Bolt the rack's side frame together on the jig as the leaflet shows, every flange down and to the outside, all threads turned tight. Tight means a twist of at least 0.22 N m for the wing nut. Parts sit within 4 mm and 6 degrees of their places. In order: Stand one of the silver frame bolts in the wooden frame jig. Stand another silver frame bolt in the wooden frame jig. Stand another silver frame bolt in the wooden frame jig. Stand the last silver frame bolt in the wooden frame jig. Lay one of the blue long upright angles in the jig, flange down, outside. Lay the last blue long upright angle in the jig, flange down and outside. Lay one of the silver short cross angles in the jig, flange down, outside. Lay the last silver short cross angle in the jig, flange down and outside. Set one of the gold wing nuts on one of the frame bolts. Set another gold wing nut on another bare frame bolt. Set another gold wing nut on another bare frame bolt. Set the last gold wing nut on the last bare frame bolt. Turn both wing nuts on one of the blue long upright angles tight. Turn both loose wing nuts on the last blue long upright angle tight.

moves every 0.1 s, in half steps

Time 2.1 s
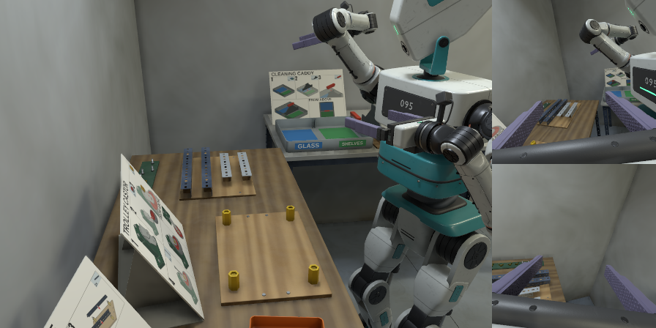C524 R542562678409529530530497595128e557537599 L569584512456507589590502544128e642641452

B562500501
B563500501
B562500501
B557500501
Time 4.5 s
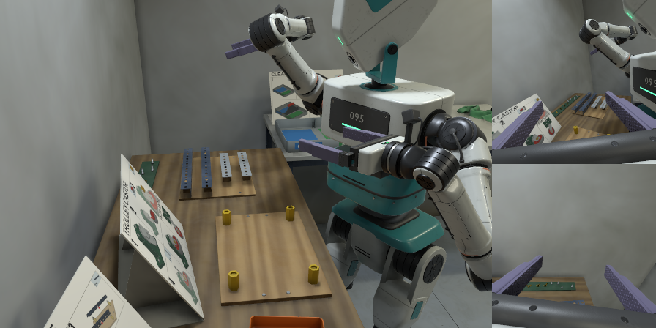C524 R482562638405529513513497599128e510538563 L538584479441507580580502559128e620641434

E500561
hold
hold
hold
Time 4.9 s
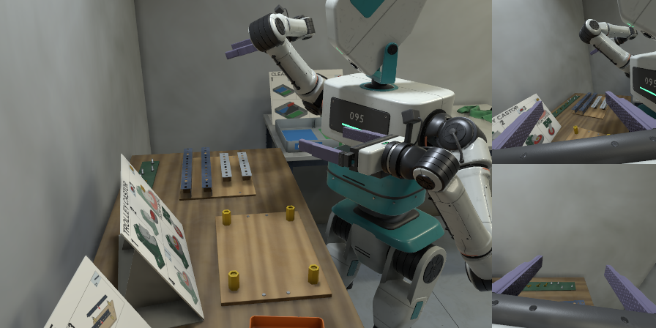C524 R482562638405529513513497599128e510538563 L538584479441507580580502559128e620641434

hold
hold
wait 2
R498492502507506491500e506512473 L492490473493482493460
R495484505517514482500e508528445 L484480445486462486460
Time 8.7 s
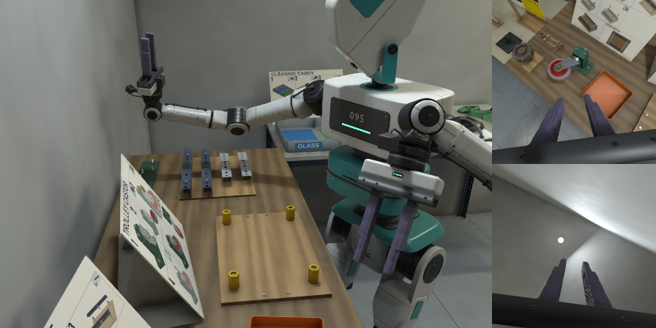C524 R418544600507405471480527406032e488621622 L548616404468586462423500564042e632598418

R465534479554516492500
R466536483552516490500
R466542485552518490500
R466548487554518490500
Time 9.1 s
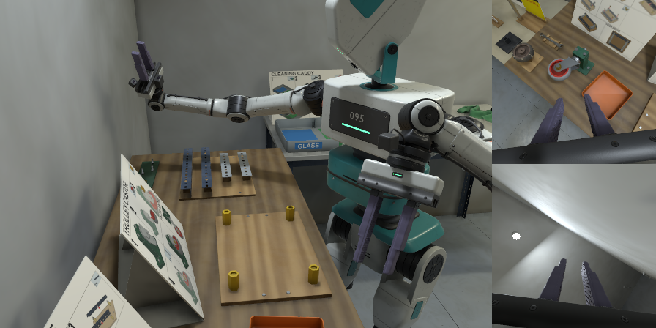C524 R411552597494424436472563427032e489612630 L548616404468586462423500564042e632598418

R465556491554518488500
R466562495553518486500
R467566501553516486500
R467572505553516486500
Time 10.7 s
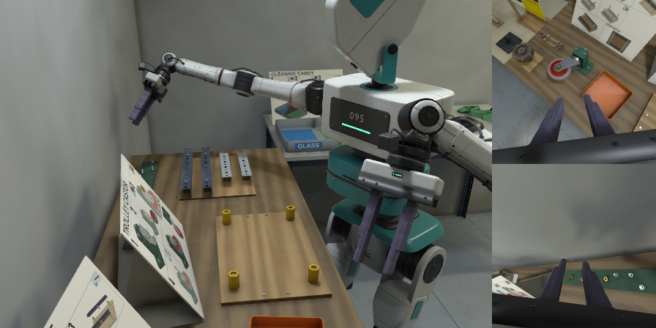C524 R394622624454569444502564576032e495592644 L548616404468586462423500564042e632598418

R500586583557512494500
R499584585555512496500
R499586585553512500500
R502586583548510503500
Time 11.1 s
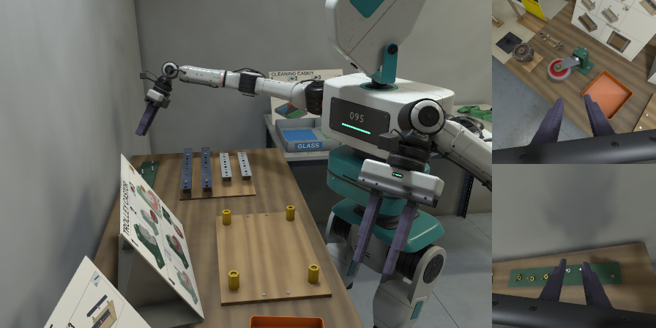C524 R394641642452585480511529595032e500594649 L548616404468587462423500564042e632598418

R502586579541508508500
R503586575537508512500
R504582565530506515500
R506572554524502516500
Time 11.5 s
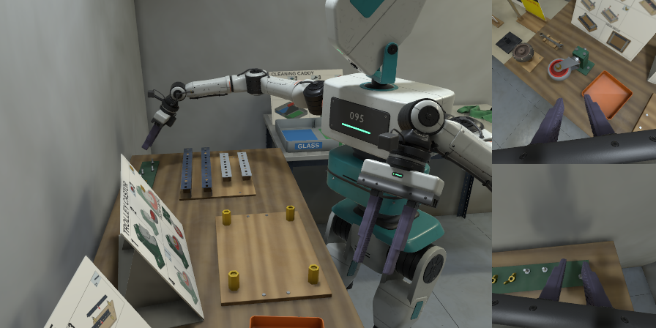C524 R395660658444583504514504599032e506594655 L548616404468587462423500564042e632598418

R507552537516500515500
R505530521507500509500
R503512509501500504500
hold
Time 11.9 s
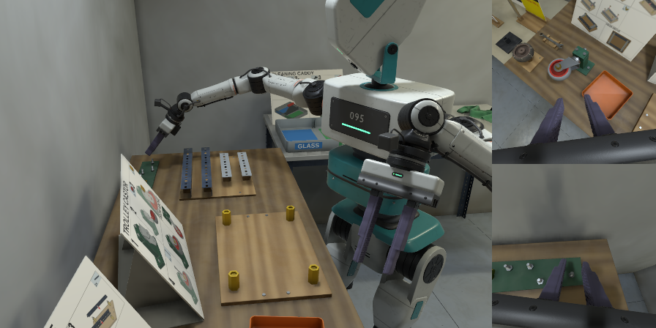C524 R395666662439579508514500599032e509593657 L548616404468587462423500564042e632598418

hold
R502512500500512500500
R504526501500522500500
R502534498500516500500
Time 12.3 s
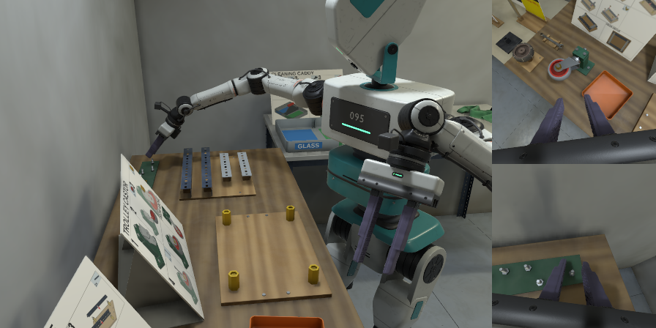C524 R396669662440579514524500597032e508593656 L548616404468587462423500564042e632598418

R500534498
R500526500
R500514500
R500506500
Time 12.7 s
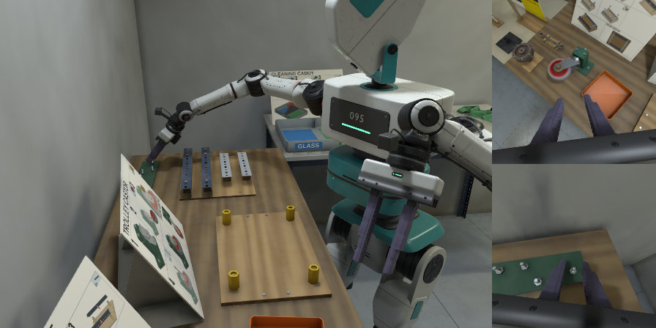C524 R396674662440579515524500597032e507595655 L548616404468586462423500564042e632598418

hold
hold
R500498500500500500468
hold
hold
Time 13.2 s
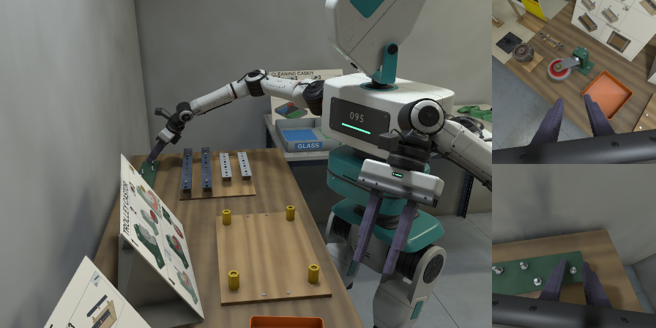C524 R396674662440579515524500597032e507595655 L548616404468586462423500564042e632598418

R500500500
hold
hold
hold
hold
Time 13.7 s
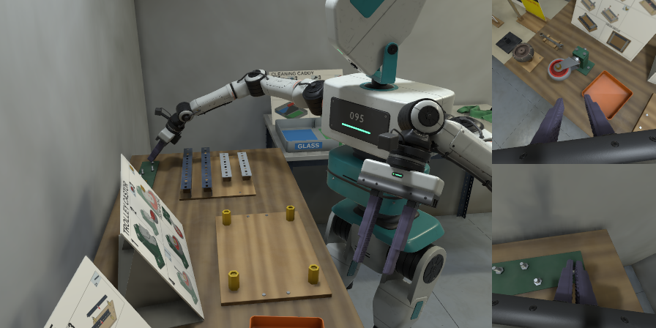C524 R396674662440579515524500597006e507595655 L548616404468586462423500564042e632598418

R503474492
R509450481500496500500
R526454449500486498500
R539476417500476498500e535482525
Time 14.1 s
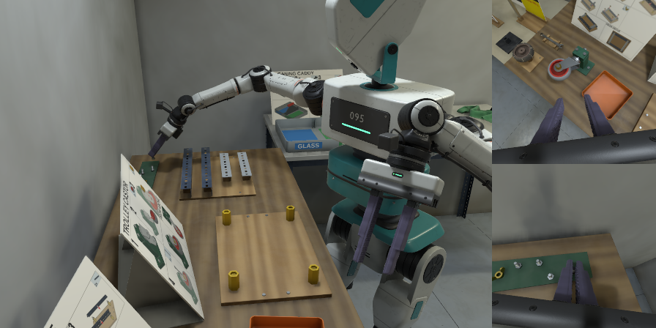C524 R400666654440579511517500598007e511592658 L548616404468586462423500564042e632598418

R545488402500472500500e535488523
R548492398500472500500
R550494398498472498500
R550494398498470498500
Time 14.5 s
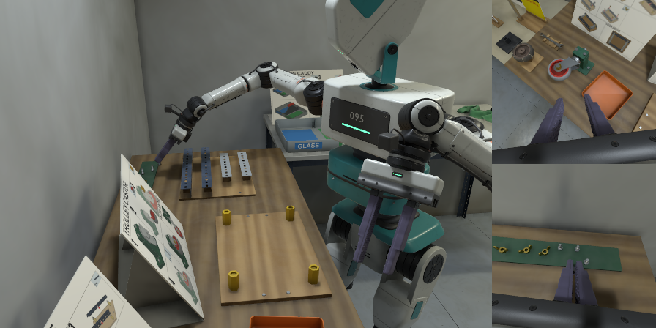C524 R410664632438579498497500600006e517589662 L548616404468586462423500564042e631598418

R552494399498470500500
R552494399500472500500
R551494401500472498500
R554494399498472498500
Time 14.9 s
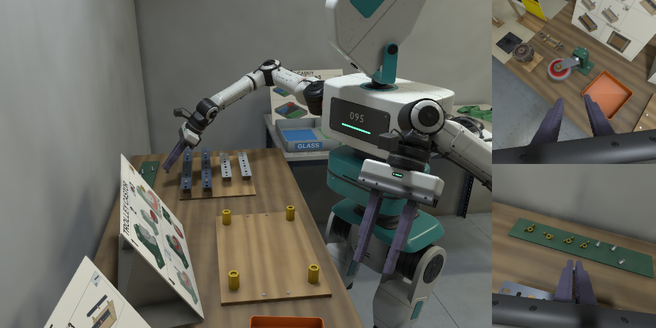C524 R422662610440579486476499597006e520587663 L548616404468587462423500564042e631598418

R555496401498472500500
R555494401498470500500
R557494401500470498500
R559496404500472498500
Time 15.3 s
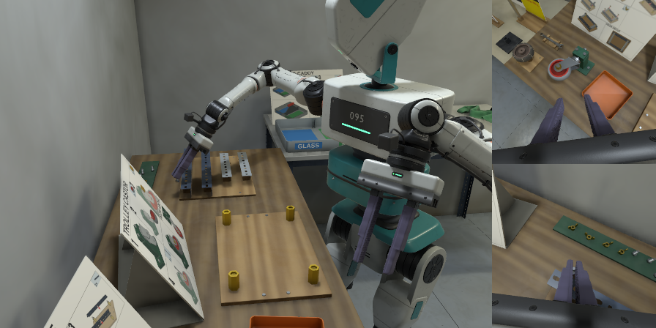C524 R434661589445579473455499589006e518587663 L548616404468586462423500564042e631598418

R561496406498472500500
R561496406498472500500
R563494406500472500500
R565494407500472500500
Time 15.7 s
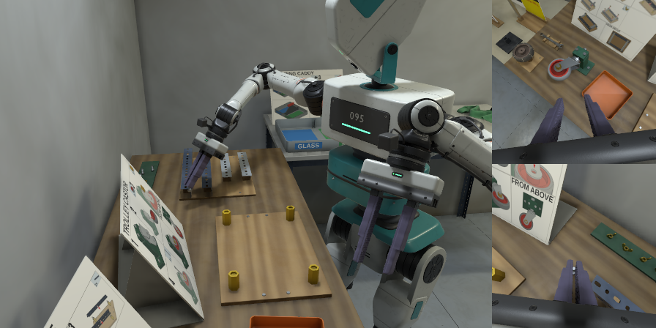C524 R448660568452579462438499578006e514590660 L548616404468586462423500564042e632598418

R566496409500470500500
R566496411498470498500
R568496411498472498500
R570496411500472500500
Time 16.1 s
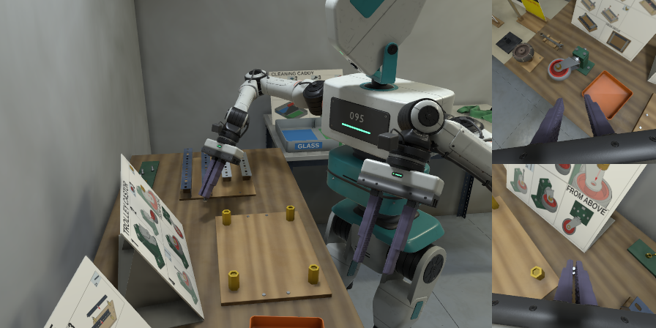C524 R463659549461579452422500563006e506594655 L548616404468586462423500564042e631598418

R572496414500472500500
R574498414500472500500e451526450
R573498416498472500500e452520442
R573496416498472500500
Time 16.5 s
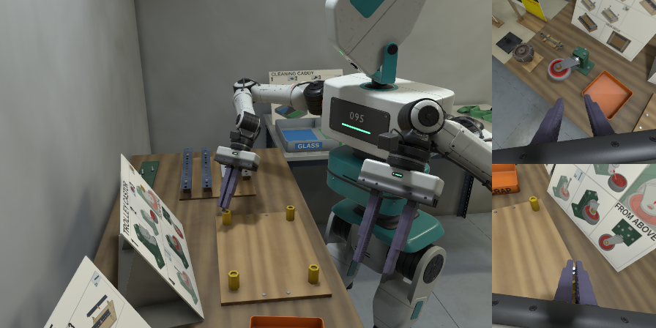C524 R479658530472579445411500545006e496600644 L548616404468586462423500564042e631598418

R577496419500470498500
R579498419500472498500
R579498421498474500500
R579498421498474500500e465524410
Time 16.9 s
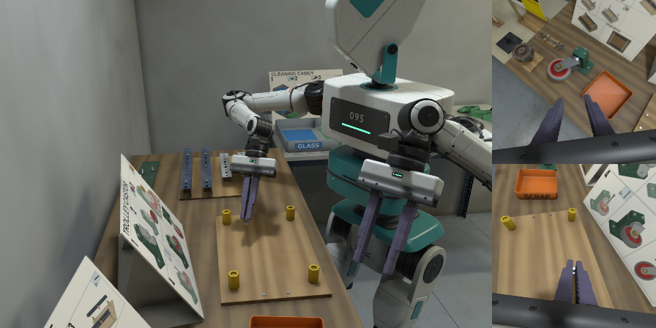C524 R496657512484579440403500526006e486607627 L548616404468587462423500564042e632598418

R578498423500476500500e468520402
R578498423500476500500e475518399
R580498423500472500500e483516398
R584498424498468498500e490510403
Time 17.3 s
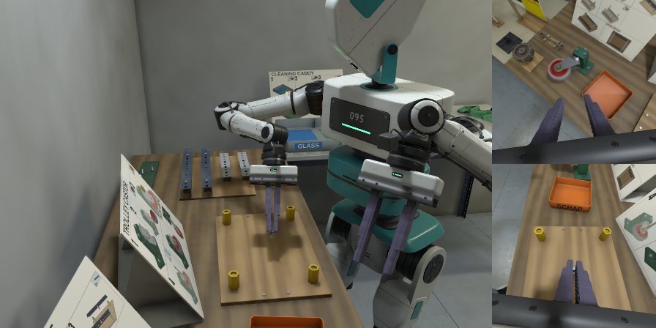C524 R514657495497579439400500505006e480611605 L548616404468586462423500564042e631598418

R582498425498468500500
R580500427498470500500
R575500434500474500500
R563498445500478500500
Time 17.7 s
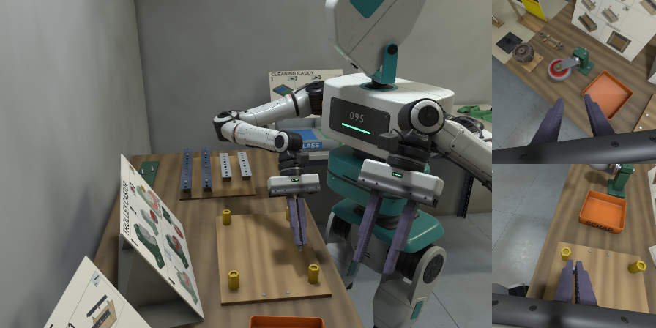C524 R530657480509579440401500484006e480613584 L548616404468586462423500564042e631598418

R537498467498488500500
hold
hold
R500500502500500498500
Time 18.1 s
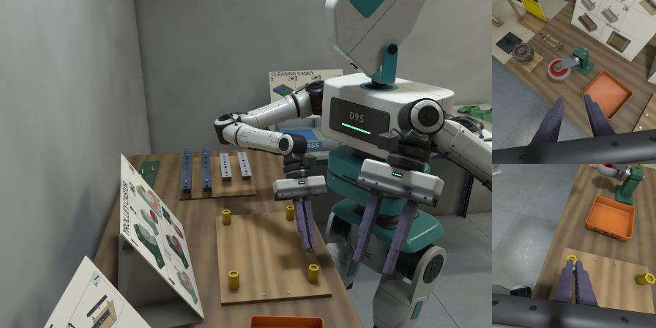C524 R533657478512579439402500481006e482613579 L548616404468586462423500564042e631598418

R500500500
hold
hold
hold
R505506482500500502500
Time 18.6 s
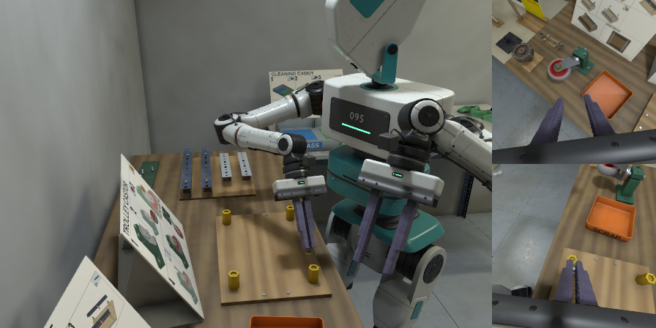C524 R533657477512579440402500481006e482613579 L548616404468586462423500564042e632598418

R511512465
R512514461
R511514469e508500471
R507516483e504502486
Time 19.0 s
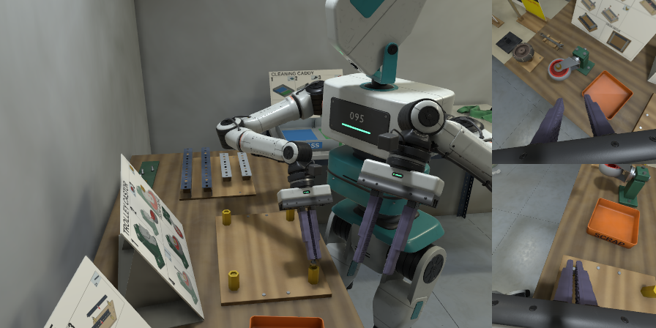C524 R536660470512579440402500481006e484614572 L548616404468587462423500564042e632598418

R501516494
R500516500
R500514500
hold
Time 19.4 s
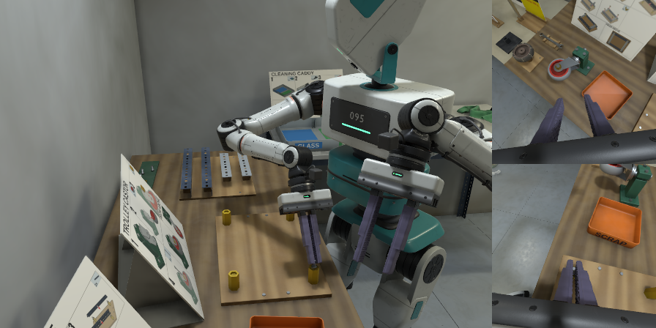C524 R536663470512579440402500481006e484616571 L548615404468586462423500564042e631598418

R498508500
hold
hold
R498502500500500500516
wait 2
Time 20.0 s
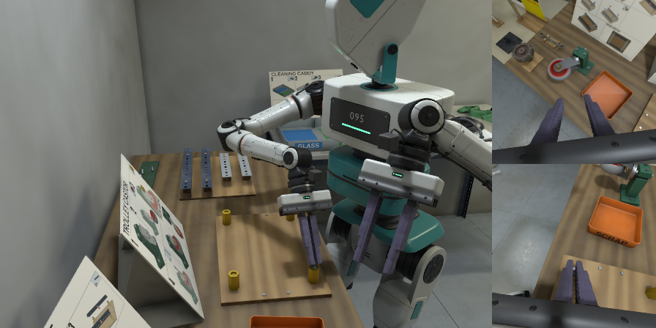C524 R536663469512579439402500480006e484616572 L548616404468586462423500564042e632598418

hold
hold
hold
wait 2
R497472504500500500510
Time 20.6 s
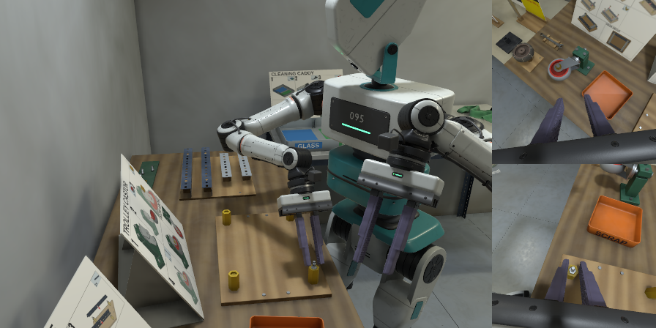C524 R536663470512579440402500481022e484616572 L548616404468586462423500564042e632598418

R486448512500504500500
R456458538502514500500
R428482560502526500500
R416496572502530500500
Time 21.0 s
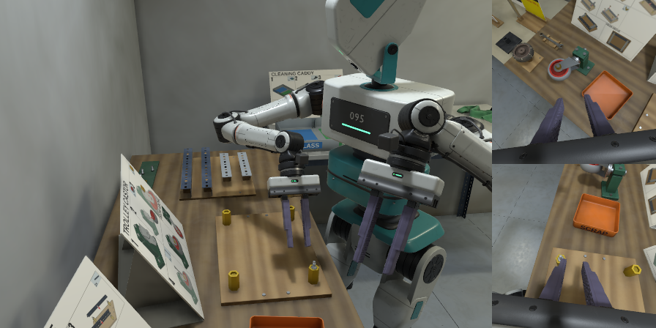C524 R525655479504579439400500494032e481612580 L548616404468586462423500564042e632598418

R414500574502530500500
R414502574502530500500e493486590
R414502576504532501500
R413502578504532501500
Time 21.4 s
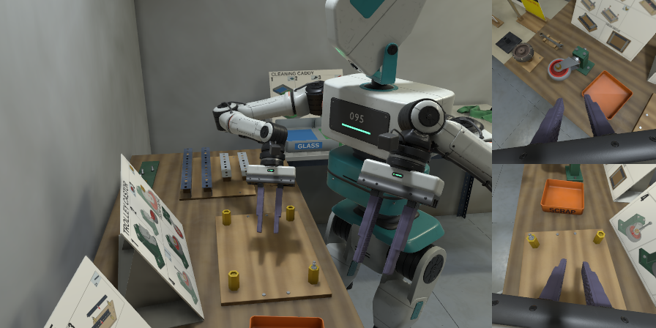C524 R506656496489580441402500517032e479610600 L548616404468587462423500564042e632598418

R415502578502530500500
R417502579502530500500
R417504579502530500500
R419504579502530500500e525474579
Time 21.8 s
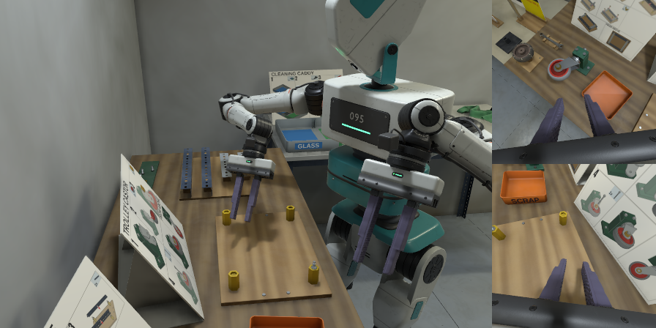C524 R487656513477581446408500539032e483608620 L548616404468586462423500564042e632598418

R419504581502532498500
R421504583502532498500
R422504585502530498500
R424504586502530500500
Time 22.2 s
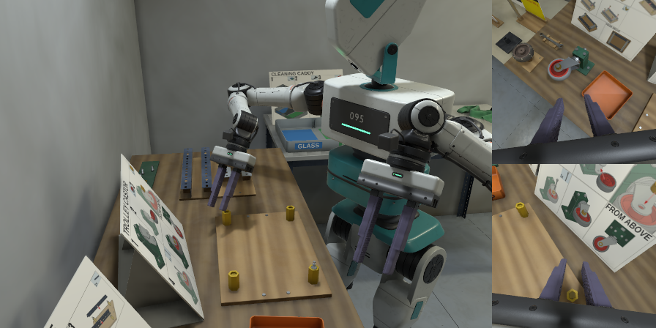C524 R470657531466581453420500559032e490602636 L548616404468586462423500564042e632598418

R424504588502532500500
R426504588502532500500
R428504588502530498500
R430506591502530498500
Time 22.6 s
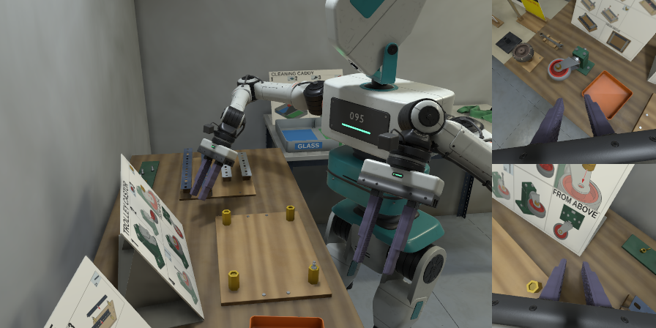C524 R454658551457582463435500576032e499598648 L548616404468587462423500564042e632598418

R431506593502532498500
R433506593502532500500
R435504595502530500500
R437504596502530498500
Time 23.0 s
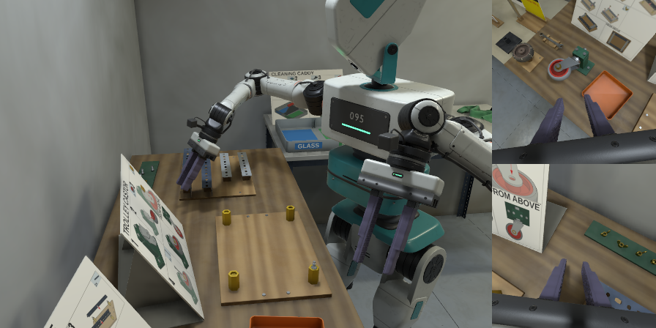C524 R440659571450583475455500589032e506594654 L548616404468586462423500564042e632598418

R439506596500532498500
R441508596500532498500
R441508598502530500500
R442506601502530500500
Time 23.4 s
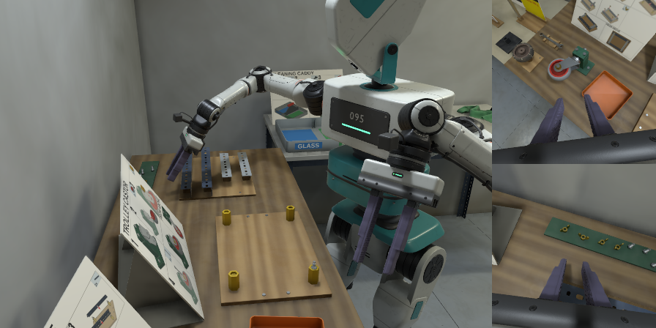C524 R426661593447584487477500597032e510592657 L548616404468586462423500564042e632598418

R445506599500530498500
R445506599500526498500
R447508599502524500500
R448508601502530500500
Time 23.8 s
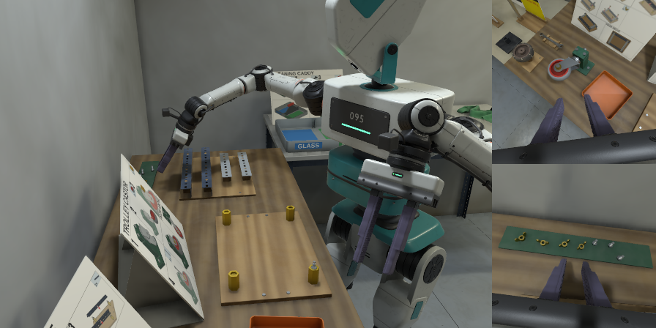C524 R415662614447585499497500600032e511591658 L548616404468586462423500564042e632598418

R449508599500534498500
R449508599500534498500
R451510598500532500500
R456510590500530500500
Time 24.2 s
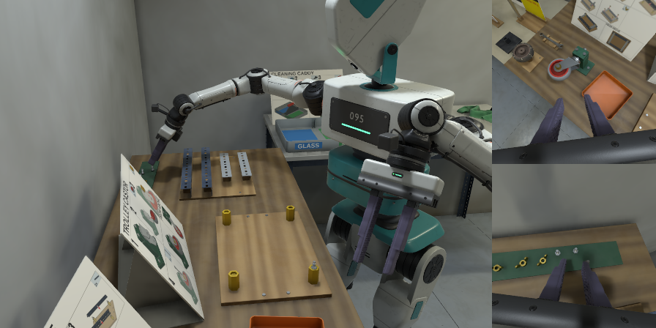C524 R404664636449585511522501598032e508593656 L548616404468586462423500564042e632598418

R464506578500524500500
R479504545502514500500
hold
hold
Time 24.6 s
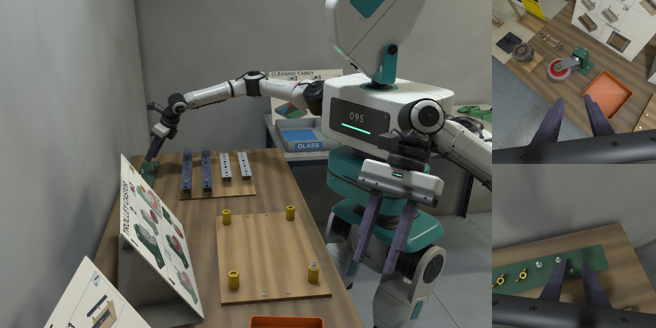C524 R400665644451586516531500595032e505595653 L548616404468586462423500564042e632598418

hold
R498516498
R498534498
R499540496
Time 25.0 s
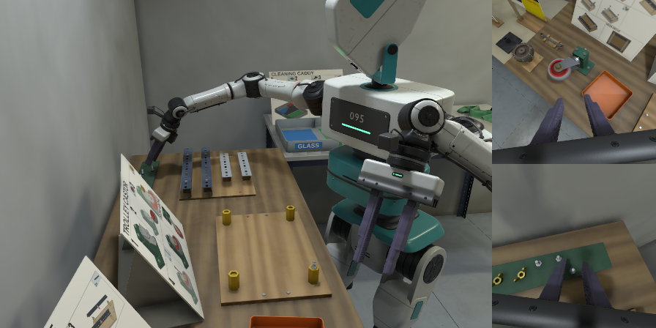C524 R400670644451585516530500595032e504596653 L548616404468587462423500564042e632598418

R500532498
R500524500
R500514500
R500506500
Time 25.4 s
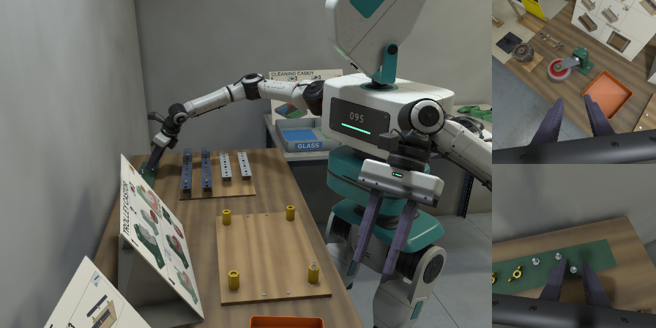C524 R400674644450585516531500595032e503597652 L548616404468586462423500564042e631598418

R500502500
R500500500500500500468
hold
hold
hold
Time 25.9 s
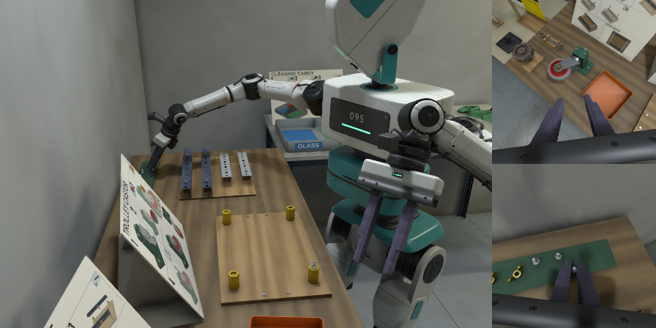C524 R400674644450585516531500595007e503598652 L548616404468586462423500564042e631598418

hold
hold
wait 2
R503472494
R509448483500498500500
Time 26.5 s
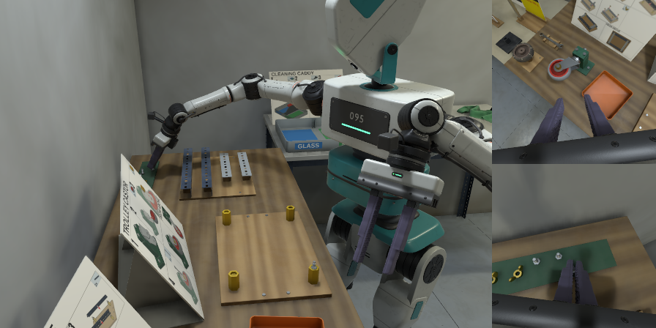C524 R400672643450585516530500595006e504597652 L548616404468587462423500564042e631598418

R526450451500488498500
R538466419500480498500
R547476404500476500500
R549480402498474500500
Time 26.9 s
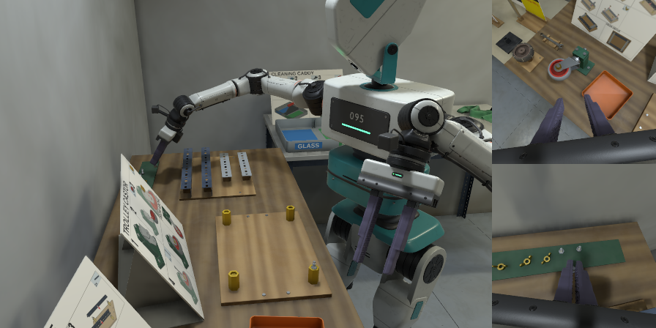C524 R407664628449585510518499598006e508593656 L548616404468587462423500564042e631598418

R549482402498474498500
R549484400500476498500
R547486400500476500500
R549488400498476500500
